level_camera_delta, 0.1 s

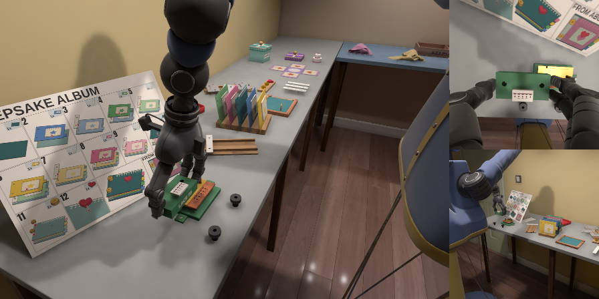R -100 397 464, -15 99 8, 43 -1 90, 99, tips 0 -63 177, 15 58 178, -15 58 178. Base. Camera 509, 1 54 84, 100 -1 0

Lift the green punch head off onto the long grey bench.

R484500452500500500484t500510500i500492500m500492500 B500500500
